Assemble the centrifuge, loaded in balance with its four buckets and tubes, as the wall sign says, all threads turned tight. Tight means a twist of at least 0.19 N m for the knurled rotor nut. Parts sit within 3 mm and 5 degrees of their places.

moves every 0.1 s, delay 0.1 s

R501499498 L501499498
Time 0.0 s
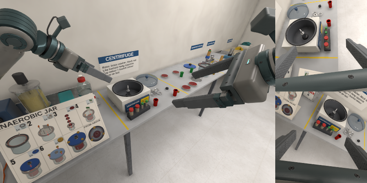C534 R539547325456564563562471573128e641546285 L460551363546567558573510432128e362555314 E516534

R501497498 L501497498
R501492498e500495500 L501491498e501493501
R500484499e500487500 L500483499e501485502
R500475499e499479501 L500475499e503480503
R500471498e499475501 L500471498e503476504
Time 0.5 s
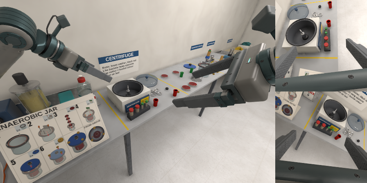C534 R539546325456564563562471573128e641544285 L460550363546567558573510432128e362554314 E516534

R501469498e500473501 L501469498e503474504
R501469498e500473500 L501469498e502472502
R501473499e500476500 L501473499e501475501
R500476498e501478500 L501475499e500476501
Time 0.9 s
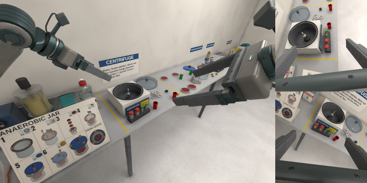C534 R539544325456564563562471573128e641543285 L460549362546567558573510432128e362553315 E516534

R500474498e501476500 L501473499e501475501
R500472498e500474500 L501471498e501473501
R501473498e500476500 L500473498e501475501
R501473498e500477500 L500473498e500475502
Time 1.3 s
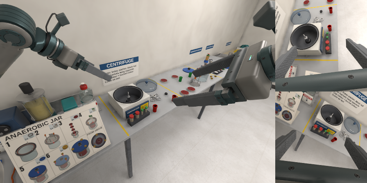C534 R538545325456564563562471573128e641543285 L460549363546567558573510432128e362553315 E516534

R501475499e500479500 L500475498e500476501
R501478499e501480500 L501477498e501479501
R500479499e501480500 L501478498e500478500
R500481498e502481499 L501481499e498478499
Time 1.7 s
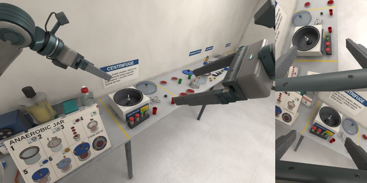C534 R539545325456564563562471573128e641544285 L460549362546567558573510432128e362553315 E516534

R501486498e501488500 L501486499
Re502495499 L500493498
R501497498
hold
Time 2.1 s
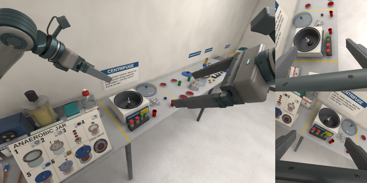C534 R539547325456564563562471573128e641546285 L460552363546567558573510432128e361555314 E516534

hold
R511508499497504501495 L505512499497498501494
R521518500493508502489 L509527499494496502484
R532531501489512502500 L514547499490493503500
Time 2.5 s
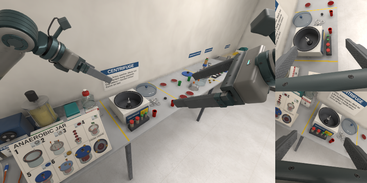C534 R541549325457565563564473572117e643547283 L461555363544569557574508433112e363556315 E516534

R538541502486515503493 L517560499488491504490
R541547502485517503500 L518569499487490504500
R541550502485519503494 L516571499487489505491
R540550501486519502500 L515572498487489505500
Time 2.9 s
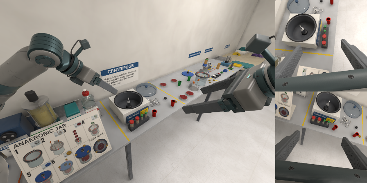C534 R553563327466574558577486562104e648555276 L466576363535578551580503440093e368562321 E516534

R539550501487520502494 L515572497487489505497
R539550501487520501500 L514573497487488505500
R539551501487521501493 L514573498487488506500
R539551501488521501500 L514573498488488506500
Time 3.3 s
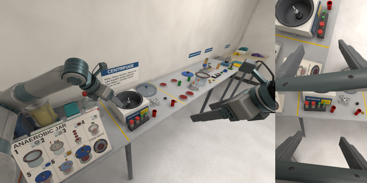C534 R565579328477581553589496545091e653563269 L471599363525587543587499451090e376572327 E516534

R539552501489521501500 L513571498488488506500
R538551500489521500500 L511563498490489506500
R537551500490521500500e505520482 L508552498492491505500
R536551500490522500500e504519484 L505534498495494503500
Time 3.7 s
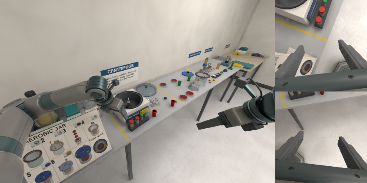C534 R578596329487588547597502523091e655571262 L475621363514593534593500462090e384582331 E516534

R536552500491522499500e503520485
R535553500491523499500e501522488
R533553500492522498500e500522490
R528549500493521498500
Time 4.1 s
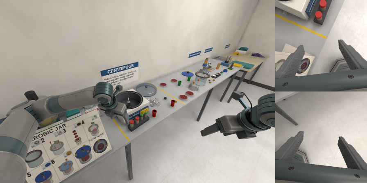C534 R589614329499592539600502498091e656578257 L475625363512594532594500465090e386584332 E516534

R522543499495518498500
R513529499497512499500
hold
hold
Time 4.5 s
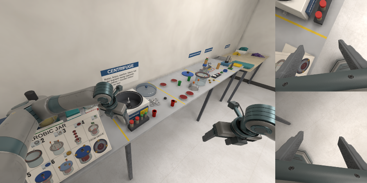C534 R595625329506594534598500482091e656582256 L475625363512594532594500465090e385584332 E516534

hold
hold
R500499499
hold
L500499498
R500498498 L500498498
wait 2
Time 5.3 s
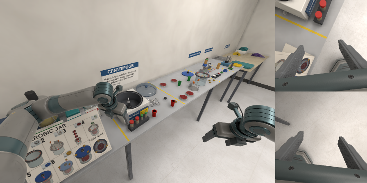C534 R595625329506594534598500482091e656583256 L475625363512594532594500465090e386584332 E516534

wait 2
B502498502
B505494505
B508489509
B511485513
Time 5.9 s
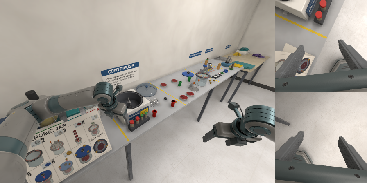C534 R595625329506594534598500482091e657583257 L476625363512594532594500465090e387584332 E516534

L502499499 B515481517
B519477521
B522474524
B524470528
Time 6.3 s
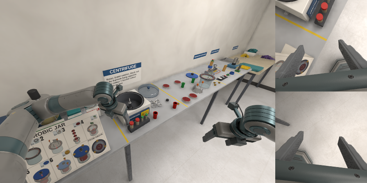C534 R595625330506594534598500482091e658583258 L475625363512594532594500465090e387584332 E516534

B527466531
B530463534
B533461536
B536458539
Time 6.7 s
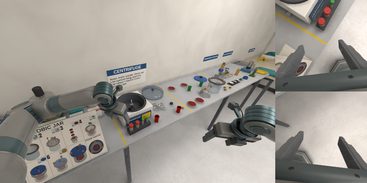C533 R595625330506594534598500482091e658583260 L475625363512594532594500465090e387584332 E516534

B538454542
B540452545
B542450546
B544449548
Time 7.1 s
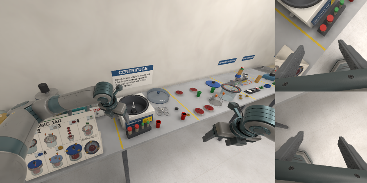C534 R595625330506594534598500482091e658583260 L475625363512594532594500465090e387584332 E516534

B545447549
B546446551
B547445552
B547444552
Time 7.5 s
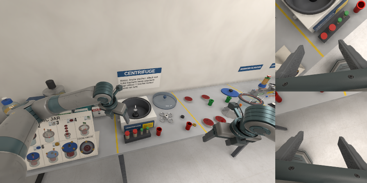C534 R595625330506594534598500482091e659583261 L475625363512594532594500465090e387584332 E516534

B548444552
B548444552
B548444552
B547445552
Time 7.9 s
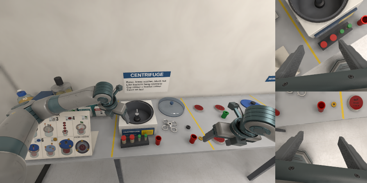C534 R595625329506594534598500482091e658583261 L475625363512594532594500465090e387584331 E516534

B546446551
B545447550
B544448548
B542449547
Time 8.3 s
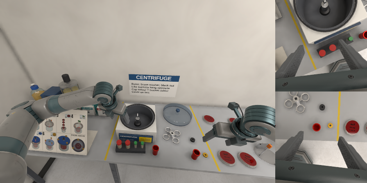C534 R595625329506594534598500482091e658583260 L475625363512594532594500465090e387584331 E516534

B540451545
B539454543
B537457540
B534460537
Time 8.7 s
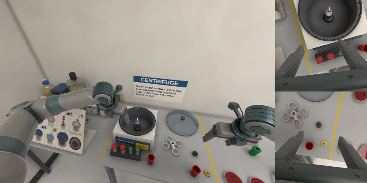C534 R595625329506594534598500482091e657583259 L475625363512594532594500465090e386584332 E516534

B531462535
B528465532
B525469529
B522473525
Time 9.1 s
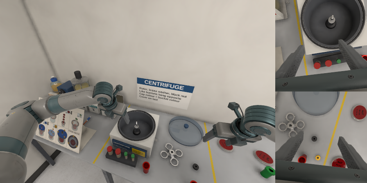C534 R595625329506594534598500482091e657582258 L475625362512594532594500465090e386584331 E516534

B519476521
B516480518
B513485514
B509489511
